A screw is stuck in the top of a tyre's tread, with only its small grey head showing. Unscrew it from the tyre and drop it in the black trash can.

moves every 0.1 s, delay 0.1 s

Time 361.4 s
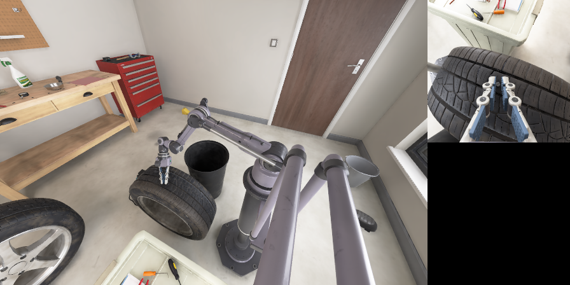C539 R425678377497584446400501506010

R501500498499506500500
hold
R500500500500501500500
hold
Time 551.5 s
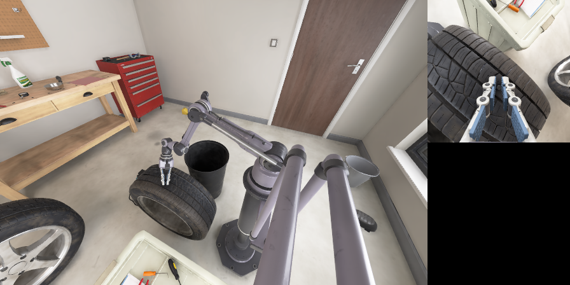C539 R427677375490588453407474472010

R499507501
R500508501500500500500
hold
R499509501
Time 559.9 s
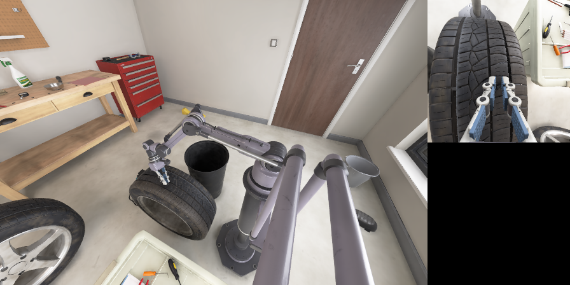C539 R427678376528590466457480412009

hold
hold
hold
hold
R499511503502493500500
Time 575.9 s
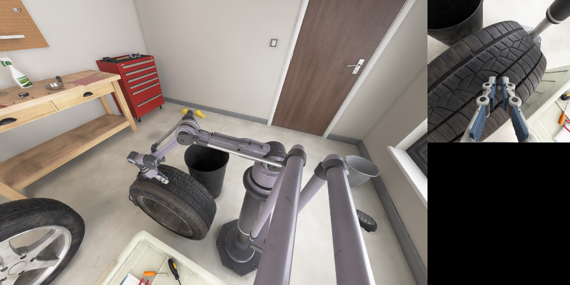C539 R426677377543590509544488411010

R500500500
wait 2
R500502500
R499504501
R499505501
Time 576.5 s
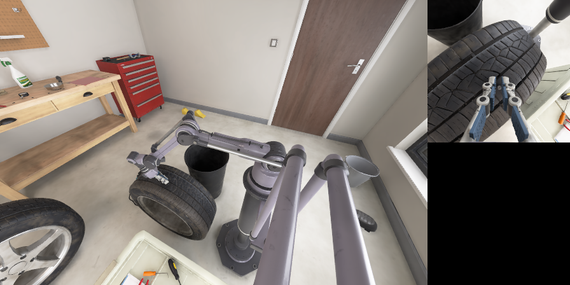C539 R426677377543590508543488411010

R499506501
hold
hold
R498508501
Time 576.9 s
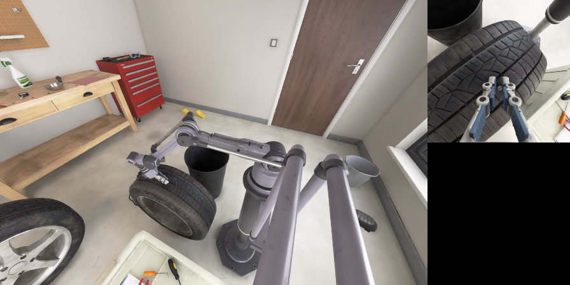C539 R426678377543590508543487411011

R498510501500500501489
hold
hold
hold
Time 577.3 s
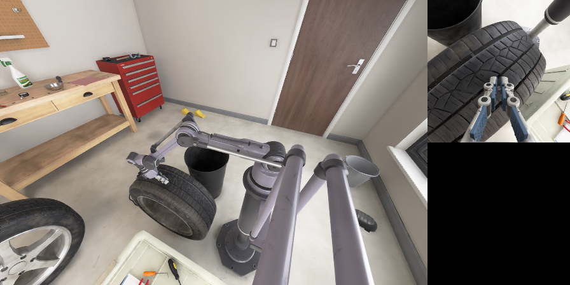C539 R426678377544589508543487411006

hold
hold
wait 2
R498510503502492502500
R498510503503484502500
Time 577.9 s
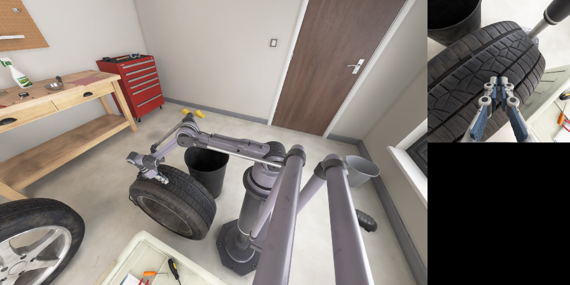C539 R426678377545589507543486411006

R498510503504481502500
R498510503503482502500
R498510503502488502500
hold
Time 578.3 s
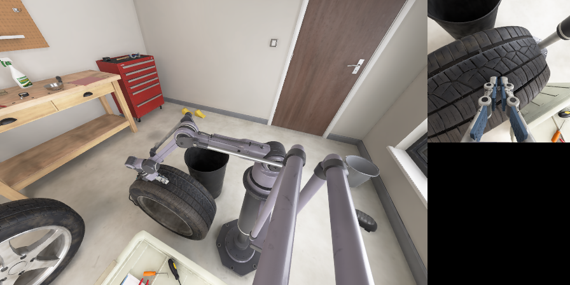C539 R426678377541589520563488423006

hold
R498510503502492502500
R498510503502484501500
R497510503502480501500
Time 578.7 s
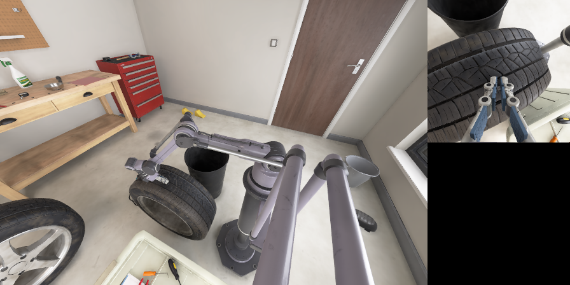C539 R426678377540589524569489428006

R497510503502480501500
R497510503502481502500
R497510503502482502500
R497510503502488501500
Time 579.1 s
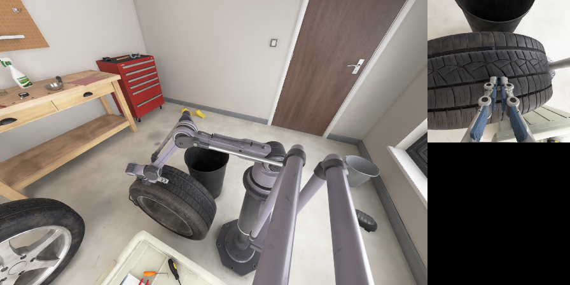C539 R425678377533588535584489447006

hold
hold
hold
R498511502500491501500
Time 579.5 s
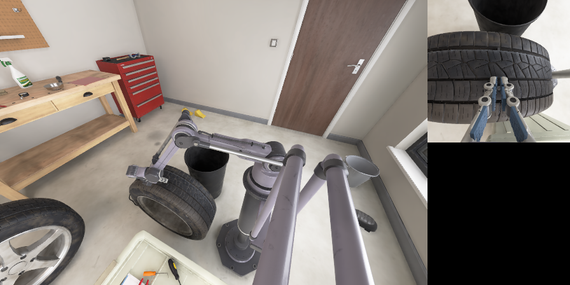C539 R424677377528587541590490458006

R497511502501483501500
R496510502501481501500
R497510501501481501500
R498510500501480500500
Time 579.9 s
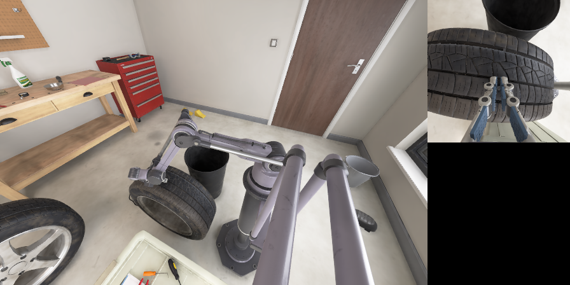C539 R424677377522586546596490472006

R498510499500481500500
R499510500500488500500
hold
R499510500498499501500
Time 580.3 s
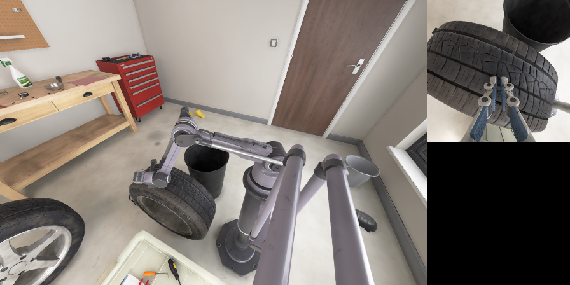C539 R423677377510584553599490498006

hold
hold
R497510500499491500500
R495510501500484500500
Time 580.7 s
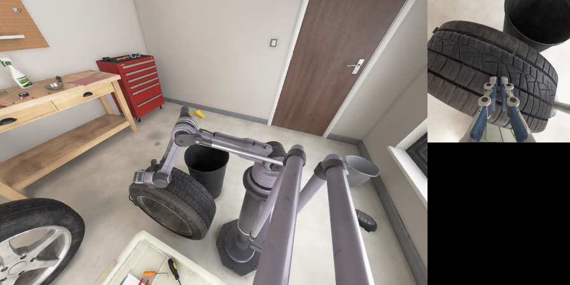C539 R423677377509585552599490499006

R495510498500481500500
R495506496501480501500
R494506496501480501500
R494506495500485501500
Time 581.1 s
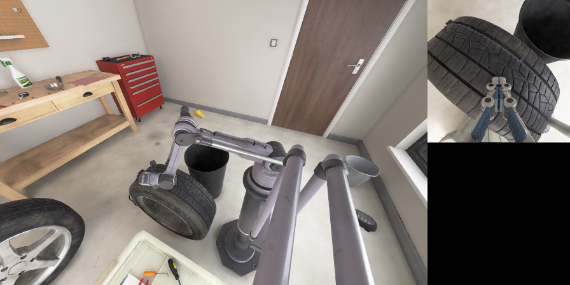C539 R423678378497583555596488524000

R495506496499492501500
hold
R495505496498499501500
hold
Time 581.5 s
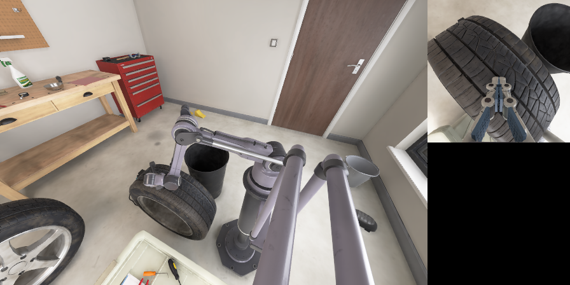C539 R423678377490583556592487536000

hold
R500500500500500500500
hold
hold
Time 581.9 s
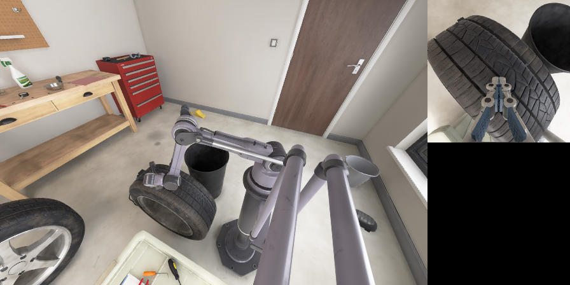C539 R423678377491583556593487535000

hold
hold
R500497499500500500513
R500493499500501500500
R502493498499505501500
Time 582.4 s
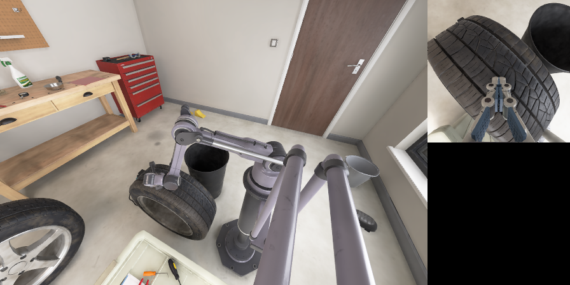C539 R423678377491583556593487535000

R503496498499509501500
R503499498499511500497
R502501499499510500500
R501502499500506500500
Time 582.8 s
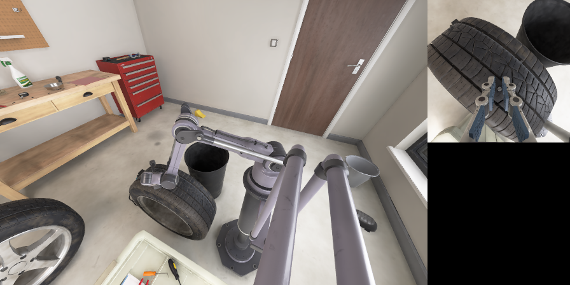C539 R424676376497583555596488524011

R500502500500502500500
hold
hold
hold
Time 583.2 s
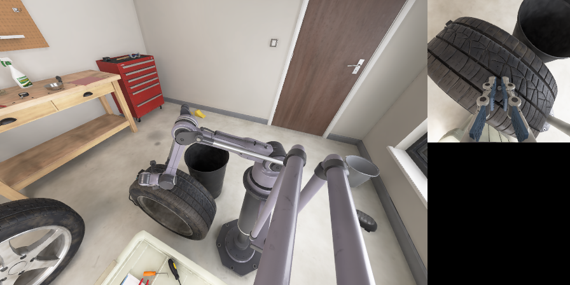C539 R424677376499584555597488519010

R501500500499506500500
R501500500498512501500
R500501501498514501500
R500501501498514501500
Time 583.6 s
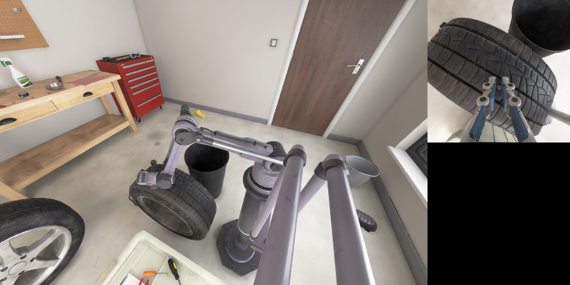C539 R424677376504584554599489511010

R501500500498514501500
R501500500498513501500
R500500501498508501500
hold
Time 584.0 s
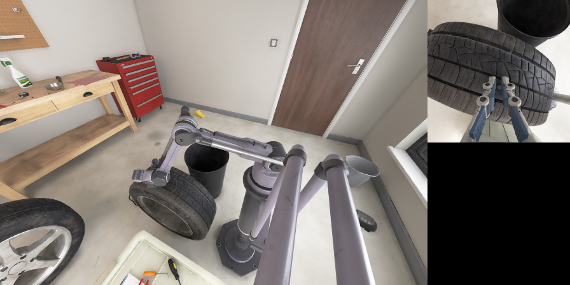C539 R424677376514586549599490489010

R500500500
hold
hold
R499502500
R499504500
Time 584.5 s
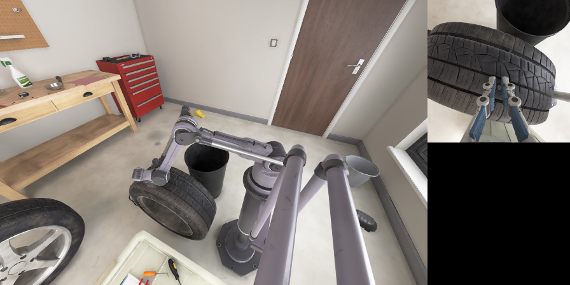C539 R424677377514587548599490488010

R499505501
R499506500
R498505500500500500500
R498504499
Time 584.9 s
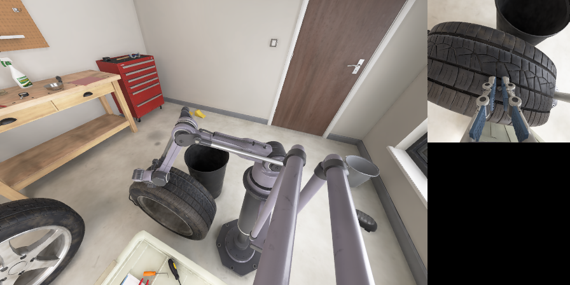C539 R424678377515586548599490488011

hold
hold
R499503499499500501503
R499501500
R500498500
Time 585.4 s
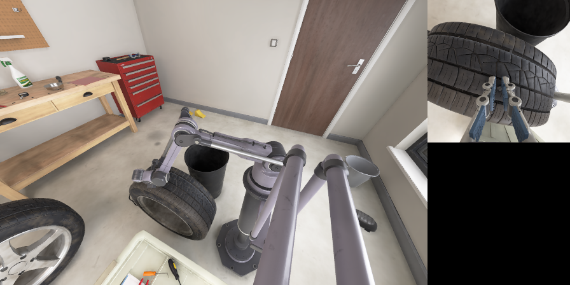C539 R424678377515586549599490488013

R500496499500500500497
R501495499
hold
hold
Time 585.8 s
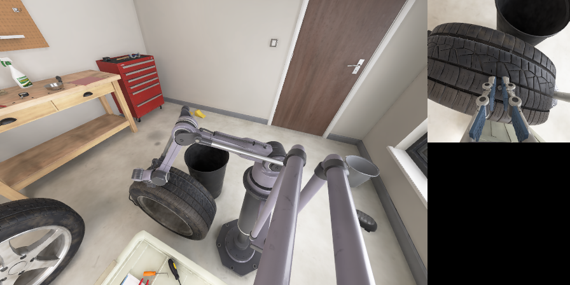C539 R424676377514586548599490488011

R500501500
hold
hold
hold
